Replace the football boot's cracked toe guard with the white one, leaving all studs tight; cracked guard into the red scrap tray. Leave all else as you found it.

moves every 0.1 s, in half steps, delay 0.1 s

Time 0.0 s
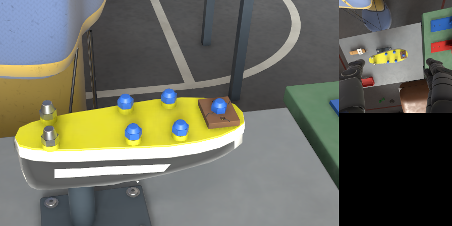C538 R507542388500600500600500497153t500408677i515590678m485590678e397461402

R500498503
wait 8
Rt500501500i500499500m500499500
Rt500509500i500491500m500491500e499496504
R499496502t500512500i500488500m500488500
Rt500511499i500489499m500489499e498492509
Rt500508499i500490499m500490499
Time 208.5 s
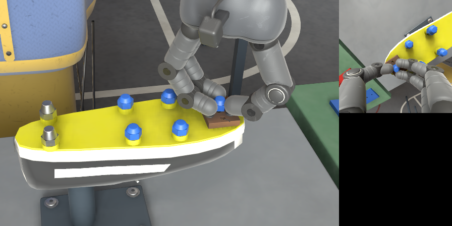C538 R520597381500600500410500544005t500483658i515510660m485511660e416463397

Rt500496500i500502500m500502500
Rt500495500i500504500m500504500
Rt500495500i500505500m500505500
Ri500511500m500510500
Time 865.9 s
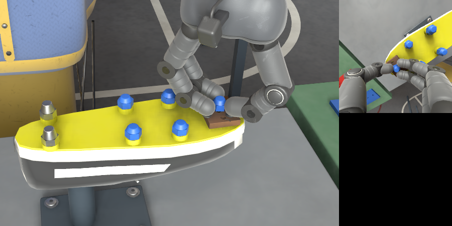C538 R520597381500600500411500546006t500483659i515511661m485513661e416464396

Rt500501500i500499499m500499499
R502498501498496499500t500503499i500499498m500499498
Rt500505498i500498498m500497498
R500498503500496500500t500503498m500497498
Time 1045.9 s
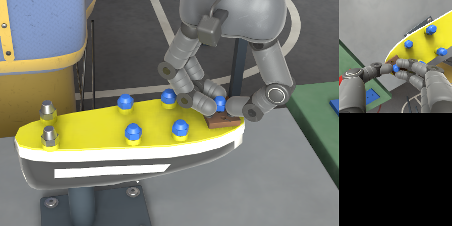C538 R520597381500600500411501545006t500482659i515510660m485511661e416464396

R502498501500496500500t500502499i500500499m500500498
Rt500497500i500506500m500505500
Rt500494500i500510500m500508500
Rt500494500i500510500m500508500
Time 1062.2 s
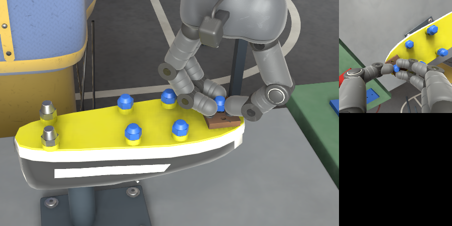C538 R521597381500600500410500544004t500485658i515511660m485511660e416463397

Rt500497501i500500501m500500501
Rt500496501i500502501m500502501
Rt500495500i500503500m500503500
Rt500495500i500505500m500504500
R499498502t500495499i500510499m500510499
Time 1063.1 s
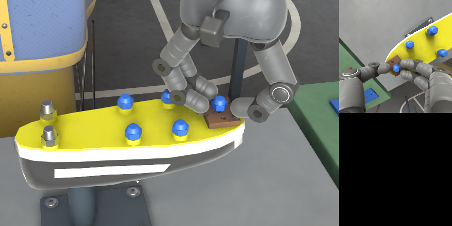C538 R520597381501600500410501543022t500477659i515521660m485522660e416463397

Rm500498500
R500498503499502502500
R500498503499506502500t500505500i500496500m500496500
R500498503500506500500i500495500m500495500
Ri500495500m500495500
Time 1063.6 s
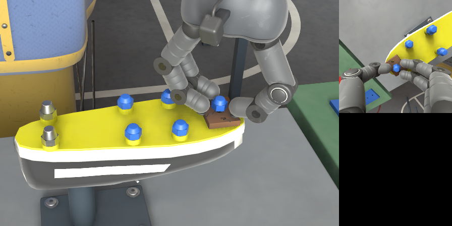C538 R521597381500600499411500545017t500480659i515519660m485519660e417463397

Rt500503500i500495500m500495500
Rt500503500i500495500m500495500
Rt500503500i500495500m500495500
Rt500499500i500495500m500495500
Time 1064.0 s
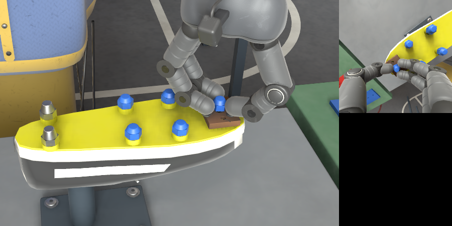C538 R521597381500600500411500546007t500484659i515513660m485513660e417463397

Ri500495500m500495500
R499498502500498500500t500500499i500500499m500499499
R500498503500496500500t500504499i500500499m500499499
R502500501500496500500t500506497i500499498m500498498
R502498501500496500500t500504498i500498499
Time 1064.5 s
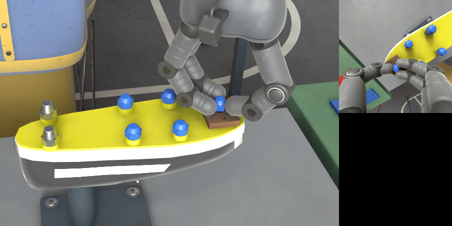C538 R520597381500600500410500544005t500484659i515511660m485511660e417463397

R499498502t500500499i500499500m500499500
Rt500497500i500501500m500501500
Rt500496500i500502500m500502500
Rt500495500i500504500m500504500
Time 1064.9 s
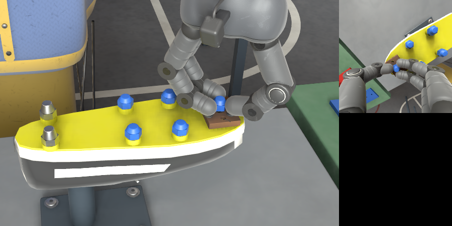C538 R520597381500600500410500543007t500482658i515512660m485512660e416463397

Rt500495500i500505500m500505500
Ri500508500m500509500
Ri500506500
Rm500504500
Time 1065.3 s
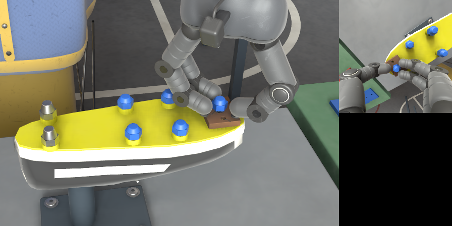C538 R520597381500600500410500543020t500478658i515519660m485520660e416463397

hold
hold
R500498503500502500500t500501500
R500498503500504500500t500506500i500496500m500495500
R500498503500504500500i500495500
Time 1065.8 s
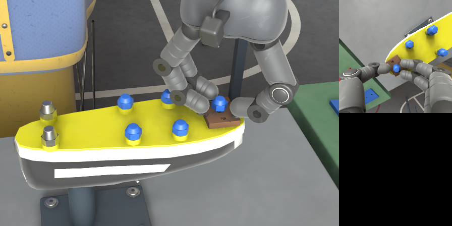C538 R521597381500600500410500544021t500478658i515520660m485521660e416463397

Ri500495500m500495500
Rt500503500i500495500m500495500
Rt500503500i500495500m500495500
Rt500503500i500495500m500495500
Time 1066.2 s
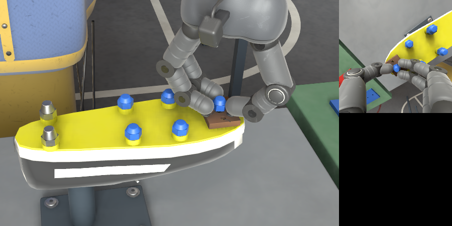C538 R521597381500600500411500545009t500484658i515514660m485515660e416464396

Rt500498500i500495500m500495500
Ri500500499m500494500
Rt500501499i500499499m500499499
R500498503500498500500t500504499i500498499m500498498
R502498501500496500500t500506498i500496498m500497497
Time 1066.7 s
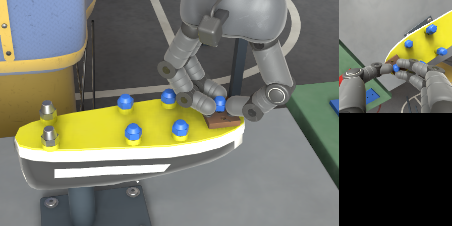C538 R520597381500600500411500545006t500483659i515512660m485510661e416464396

Rt500503499i500497499m500498499
R500498503500498500500t500500499i500499500m500499500
Rt500497500i500501500m500501500
Rt500496500i500503500m500502500
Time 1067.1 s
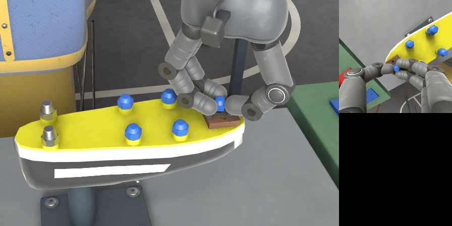C538 R521597381500600500410500543004t500485658i515511660m485511660e417463397

Rt500496500i500504500m500504500
Rt500495500i500505500m500505500
R499498502i500508500m500510500
Rt500498500m500507500
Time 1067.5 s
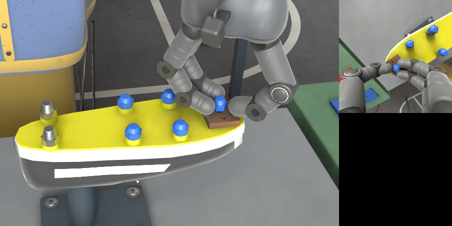C538 R521597381500600500410500543013t500480658i515515660m485514661e417463397

Ri500504500m500504500
Ri500501500
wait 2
R499498502497502500500
R499498502497506500500t500505500i500496500m500495499
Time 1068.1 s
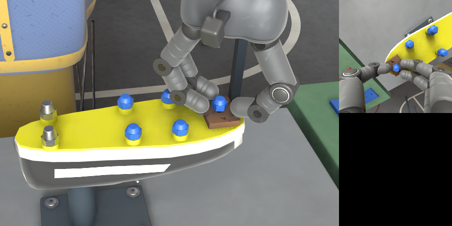C538 R521597381500600500410500543021t500478658i515521660m485521661e417463397

Ri500495500
Rt500505500i500495500m500495500
Rt500503500i500495500m500495500
Rt500503500i500495500m500495500
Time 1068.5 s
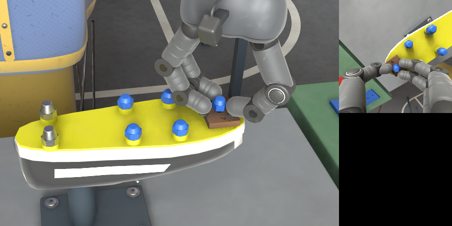C538 R520597381500600499411500545011t500483658i515516660m485516660e417463397

Rt500503500i500495500m500495500
Rt500498500i500495500m500495500
Ri500495500m500495500
Rt500501499i500500499m500499499
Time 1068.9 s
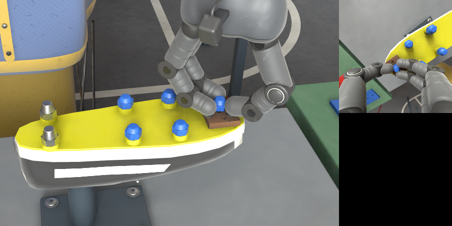C538 R520597381500600499411500545006t500483659i515511661m485511661e417463397

R502498501500498500500t500504499i500499499m500499499
R502498501500496500500t500506498i500498498m500497498
R502498501500496500500t500504498m500497498
R499498502500496500500t500500499i500499500m500499500
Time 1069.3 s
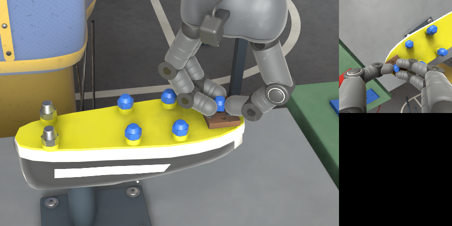C538 R521597381500600499410500543004t500485658i515511660m485511660e417463397

Rt500497500i500501500m500501500
Rt500496500i500502500m500502500
Rt500495500i500504500m500504500
Rt500495500i500505500m500505500
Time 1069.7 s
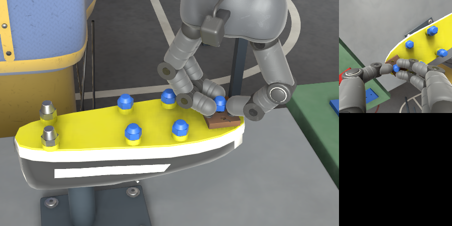C538 R520597381500600499409500542008t500481658i515512660m485512660e417463397

Ri500509500m500510500
Ri500507500
Rt500500501i500504500m500504500
hold
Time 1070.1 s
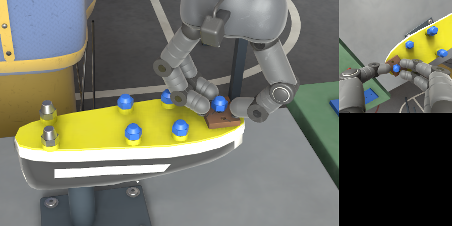C538 R520597381500600499409500542021t500477659i515520660m485521660e417463397

hold
R500498503500504500500
R502496501500506500500t500506500i500496500m500495500
R502496501500506500500t500507500i500495500
R500498503i500495500m500495500
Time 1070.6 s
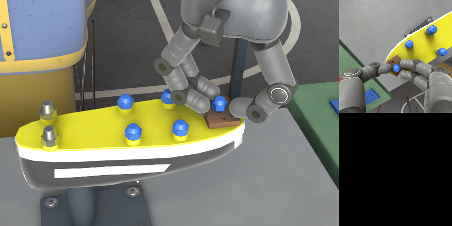C538 R521597380500600499411500545016t500481659i515519660m485519660e417463397

Rt500504500i500495500m500495500
Rt500503500i500495500m500495500
Rt500498500i500495500m500495500
Rt500497499i500495500m500499499
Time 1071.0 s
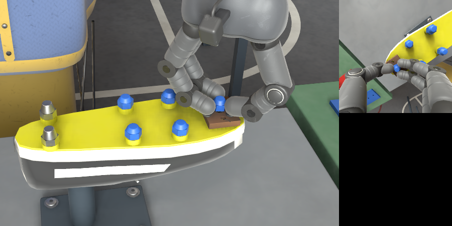C538 R521597380500600500411500546006t500485659i515513660m485514661e417464397

Rt500501499i500499499m500499499
R500498503500498500500t500504498i500499498m500498498
R500498503500496500500t500505498i500499498m500497498
R500498503500496500500
R500498503500496500500t500502499m500498499
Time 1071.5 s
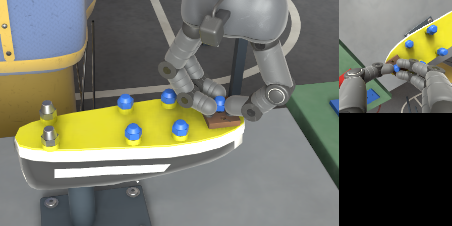C538 R521597381500600500410500544004t500485658i515512660m485512659e417463397

Rt500501500i500499500m500499500
R499496502500498500500t500499500i500501500m500501500
Rt500497500i500502500m500503500
Rt500496500i500504500m500504500
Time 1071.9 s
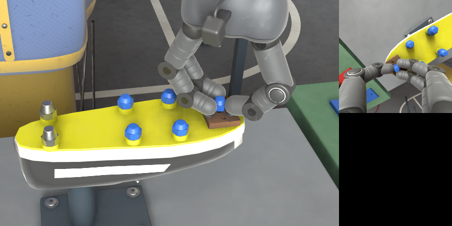C538 R521597381500600500409500542006t500484659i515512660m485513660e417463397

Rt500495500i500505500m500505500
Rt500496500i500507500m500506500
Rt500497500
hold
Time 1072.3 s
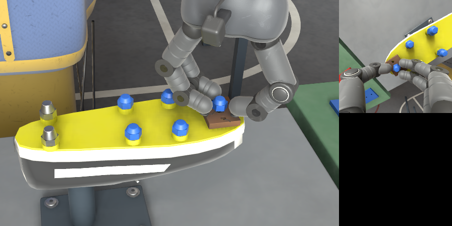C538 R521597381500600500409500542018t500479658i515519660m485519660e417463397

hold
hold
R500500503500504500500
R500500503500506500500t500505500i500496500m500496500
R500500503500506500500t500506500i500495500
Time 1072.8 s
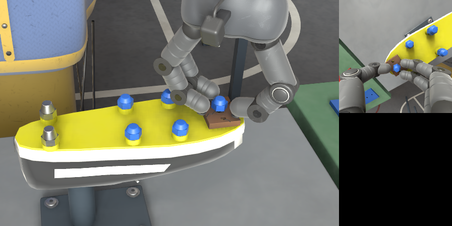C538 R521597381500600500410500544020t500478659i515520660m485520660e417464397

Rm500495500
Rt500504500i500495500m500495500
Rt500503500i500495500m500495500
Rt500498500i500495500m500495500
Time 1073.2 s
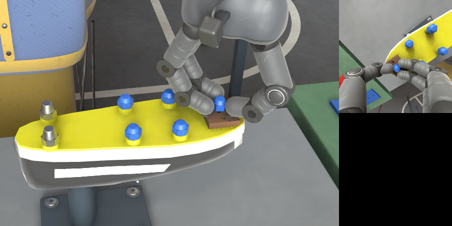C538 R521597381500600500411500546008t500484659i515515660m485514660e417464396

R499498502i500495500m500495500
Ri500495500m500501500
Rt500501500i500499500m500500499
Rt500503499i500499499m500499499
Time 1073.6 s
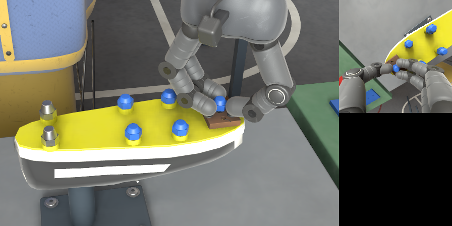C538 R520597381500600500411500546007t500482659i515511661m485512660e417464396

R502498501500496500500t500505498i500498498m500496499
Rt500503498m500497499
R500498503500496500500t500503499m500496499
R500498503500496500500t500501499i500499499m500498499
Rt500499500i500500501m500501500
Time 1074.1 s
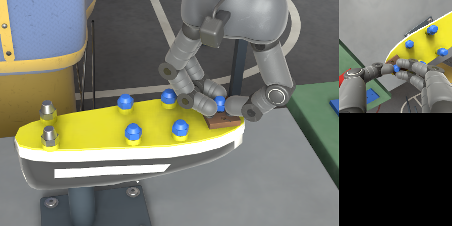C538 R521597381500600500410500544004t500485658i515511660m485511660e417464396

Rt500498500i500502500m500502500
Rt500497500i500503500m500504500
Rt500496500i500504500m500504500
Rt500494500i500509500m500508500
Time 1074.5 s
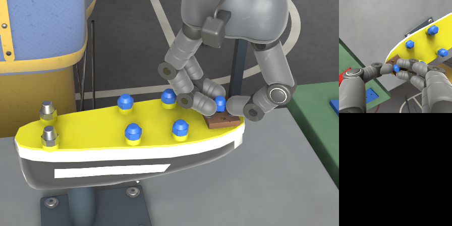C538 R521597381500600500410500543009t500482658i515513660m485514660e417464396

Rt500497500i500509500
Rm500504500
Ri500502500
Ri500499500
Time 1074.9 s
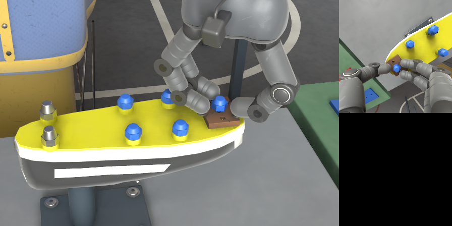C538 R521597381500600500410500543020t500478658i515521660m485520660e417464396

hold
R499498502
R499498502500504500500
R499496502500506500500t500505501i500495500m500495500
hold
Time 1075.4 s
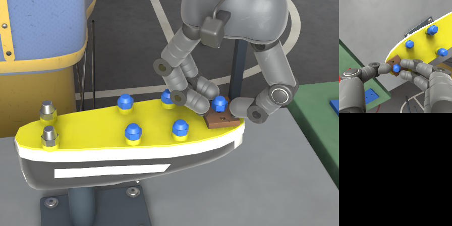C538 R521597381500600500410500544020t500478658i515520660m485520660e417464396

R499498502t500504500i500495500m500495500
Rt500504500i500495500m500495500
Ri500495500m500495500
Rt500498500i500495500m500495500
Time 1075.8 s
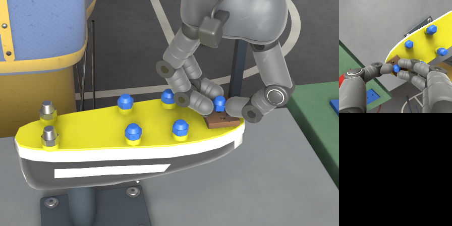C538 R520597380500600500411500545008t500484659i515514660m485514660e416464396

Ri500495500m500495500
Ri500495500m500494500
R500498503498498499500t500502499i500499499m500499499
R502498501498496499500t500504498i500499498m500498498
R502498501500496500500t500506497i500498497m500497497
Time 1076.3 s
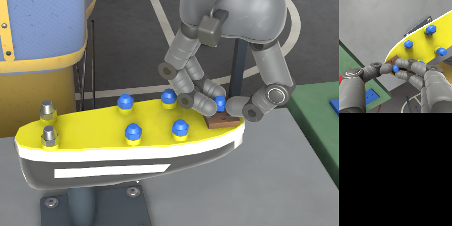C538 R520597381500600500411500545006t500482659i515509661m485511661e416464396

Rt500502499i500498499m500498499
Rt500498501i500500501m500500501
Rt500496501i500501501m500501501
Rt500495500i500503500m500503500
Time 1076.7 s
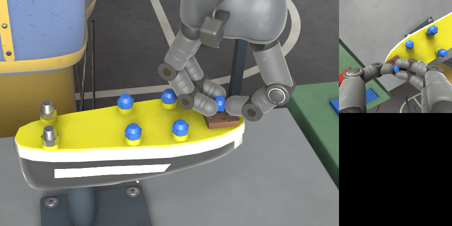C538 R520597381500600500410500543006t500483659i515510660m485511661e416464396

Rt500495500i500504500m500504500
Rt500494500i500511500m500510500
Rt500498500i500510500m500510499
Rt500501500i500506500m500506499
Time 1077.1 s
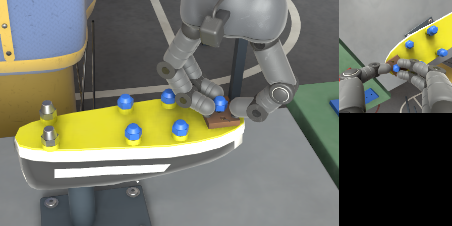C538 R521597381500600500410500543019t500476659i515517660m485518661e416464396

Rt500502500m500501500
Rm500499500
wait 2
R500498503500504500500
Rt500505500i500495500m500495500
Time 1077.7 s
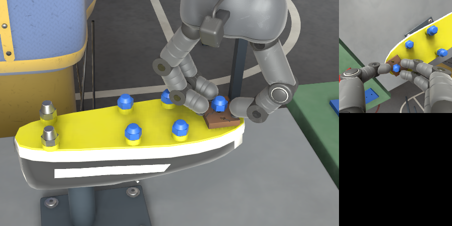C538 R520597381500600500410500543021t500478659i515521660m485521660e416464396

hold
R500498500500502500500i500495500m500495500
Rt500503500i500494500m500495500
R500498503t500503500i500495500m500495500
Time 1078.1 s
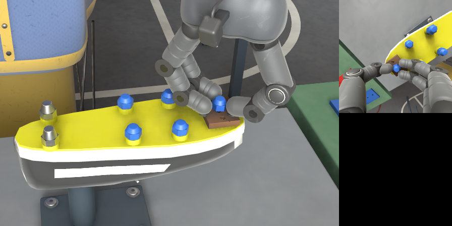C538 R521597381500600500411500545012t500482659i515517660m485517660e416464396

Rt500503500i500494500m500495500
Rt500499500i500494500m500494500
Ri500500499m500494499
R499498502500496500500t500501499i500499499m500499499
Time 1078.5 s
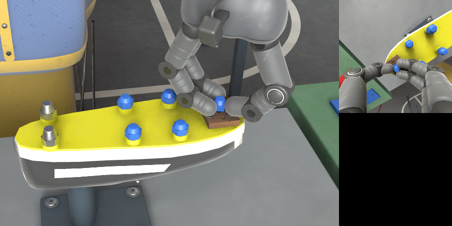C538 R520597381500600500411500546005t500484659i515511661m485512661e416464396

Rt500504498i500498498m500499498
R502498501500496500500t500506497i500496498m500498497
Rt500502499i500498499m500498499
Rt500498501i500501500m500499501
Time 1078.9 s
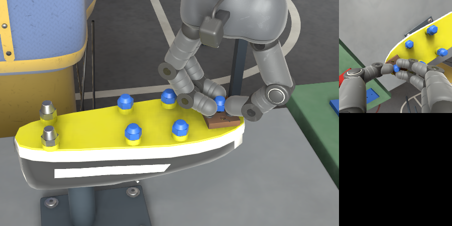C538 R521597381500600500410500543004t500485658i515511660m485512660e416464396

Rt500496501i500502500m500501501
Rt500495500i500503500m500502500
Rt500495500i500504500m500504500
Rt500494500i500509500m500510500
